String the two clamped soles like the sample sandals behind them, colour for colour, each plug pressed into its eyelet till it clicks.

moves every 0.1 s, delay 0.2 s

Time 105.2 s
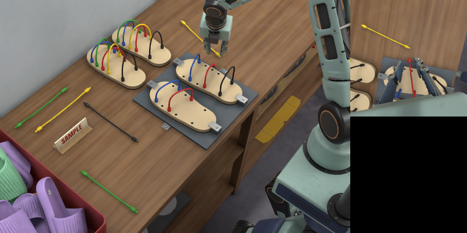C553 R541776527507596528597500476037e587650466

R500499500
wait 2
R499511500500503500489
R498523499501506500500
R498527500502506499500
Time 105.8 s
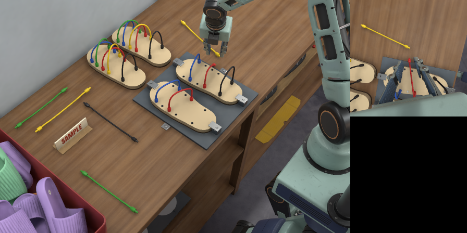C553 R541776527507596528597500476037e587651466

R499524501501505499500
R501519503
R502515504
R501508503
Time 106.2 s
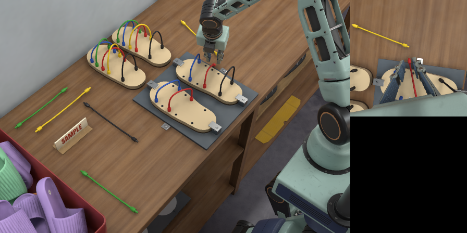C553 R540786527510595529595500468026e581656469

hold
hold
R500500499501500500475
hold
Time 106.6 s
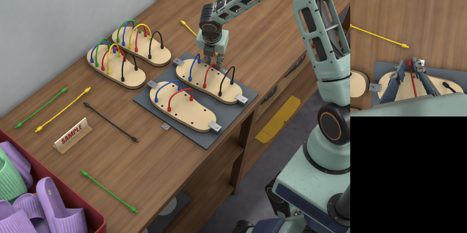C553 R540790528510595528595500467026e579659471

hold
hold
hold
hold
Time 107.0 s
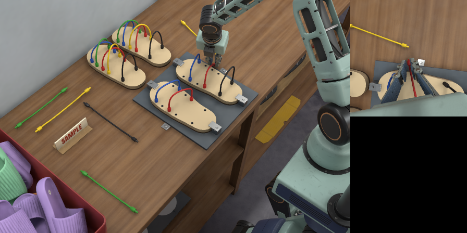C553 R540790528510595529595500467012e579658470

hold
hold
R500487501499500501500
R501475502496501502500
R502472503485502506500
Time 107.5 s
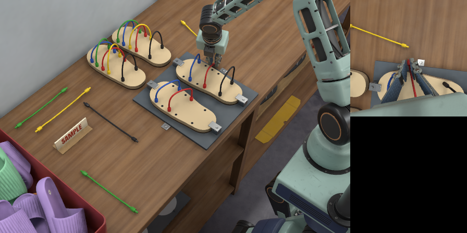C553 R540790528510595529595500467011e579658470

R502477502473504510500
R501484498465505514500
R499490491463506516500
R498499487466505514500
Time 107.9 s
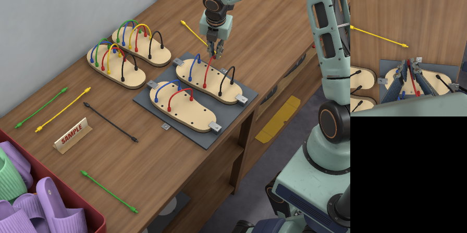C553 R541779529503600509593500464011e592658476

R498506486473504511500
R498510487483502507500
R498509491
R499506495
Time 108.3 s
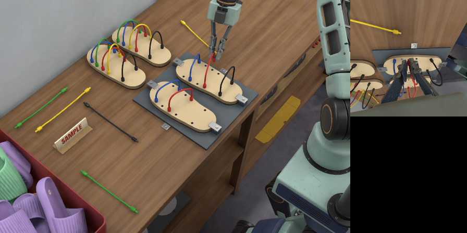C553 R540777525483591463591500458011e604676490

hold
hold
hold
hold
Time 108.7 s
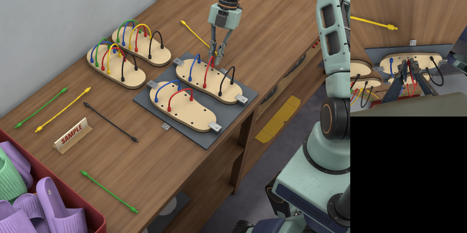C553 R540780522480589458591500458011e605679492

R499502500500500499500
R499504500
R499505500
R500505500
R500505500
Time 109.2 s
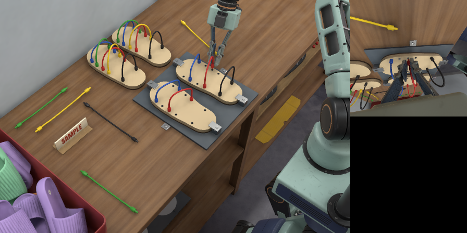C553 R540781522481589458591499458011e604680492

R500505500
R500505500
R501506499
R501508499
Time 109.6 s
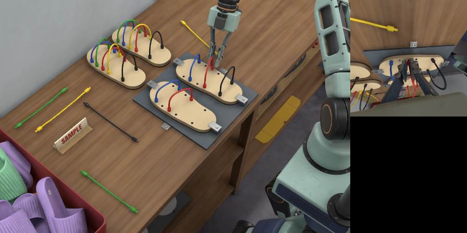C553 R540782522481589458591499458011e604681493

R500509499
R501510499
R501511499501500499500
R501513498
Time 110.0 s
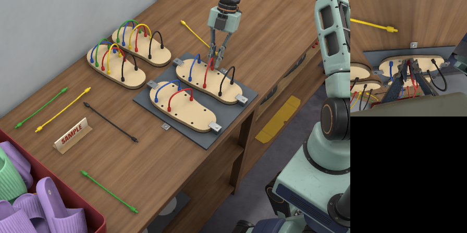C553 R540783522480589458590500457011e604682493

R501514498
R501514498
R501514498
R499501501500500500500
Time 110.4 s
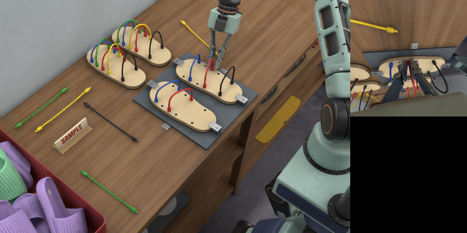C553 R540785522480589458590500457011e605682493

R500499500500500499500
hold
hold
hold
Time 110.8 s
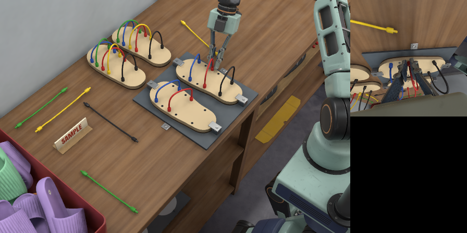C553 R540785522481589458590500457011e605682493

hold
R500499500500500500510
R500499499500500500505
hold
hold
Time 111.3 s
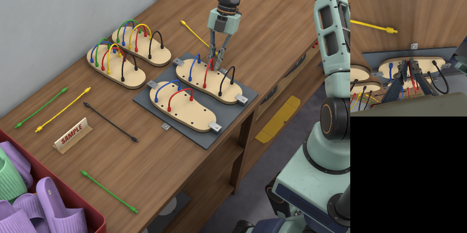C553 R540785522481589459590500457013e604682493

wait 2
R503491511
R504482523503499501509
R498482536513494506500
R491489541523488511500
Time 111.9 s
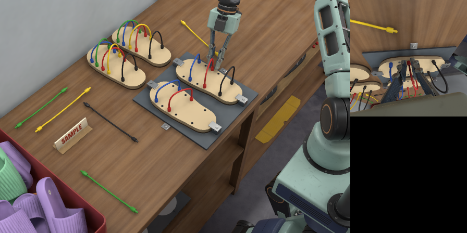C553 R540783523481589458590499457016e604682493

R488495540532484513500
R488500535537481513500
R488501531539481510500
R487501530540482508500
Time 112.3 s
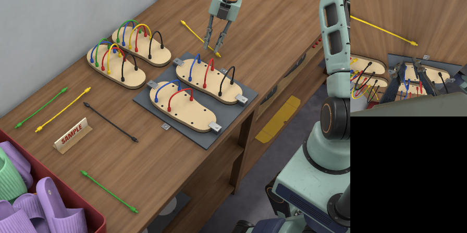C553 R538778540473595484594522475025e608676490

R487501529540482506500
R488502527538484504500
R489502522532487502500
R489501519528489500500e431490480
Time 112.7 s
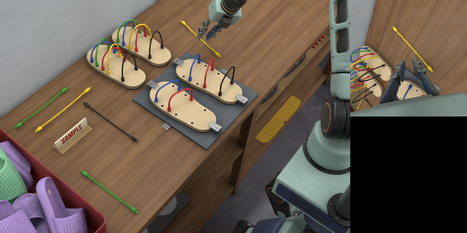C553 R533779553460587529592535518025e611666484

R490500523529491499500e425504482
R490501528532492498500e423521485
R489505530530494497500e429535489
R487510530523496497500e440543494
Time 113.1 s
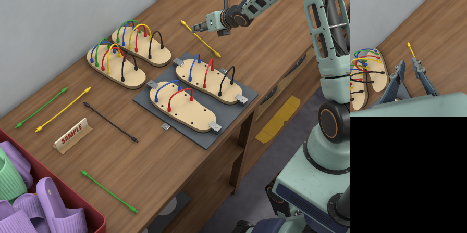C553 R528780562452567556586522547025e586662477

R488514525515498497500e455541496
R492515516e470532497
R496511508e482520497
Re491509498
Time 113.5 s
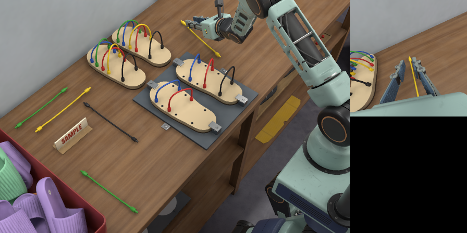C553 R523785574450548572582501557025e562678475

hold
hold
hold
R495509508501499501500
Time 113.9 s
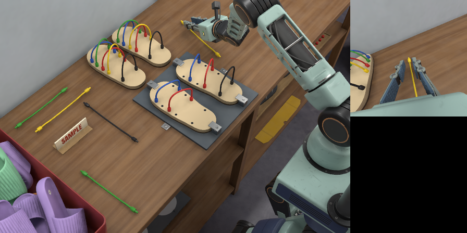C553 R522787576450547573582500557025e557683474

R489516516
R488517518501499500500
R490510514
R494505507
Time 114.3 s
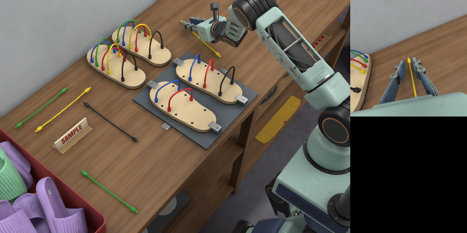C553 R520791580449546573582500557025e557688476

R498502502
hold
R500500500500500500475
R500500500
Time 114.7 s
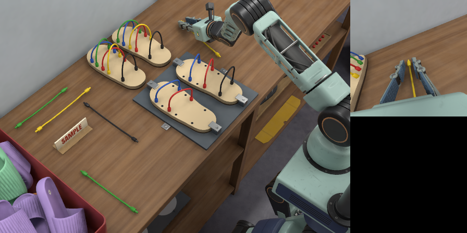C553 R517794584449545573582500558025e556693478

hold
hold
hold
hold
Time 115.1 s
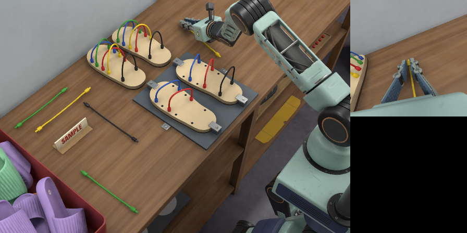C553 R517794584449545573582500558011e556693478

hold
hold
R501487496
R503472491
R504457484
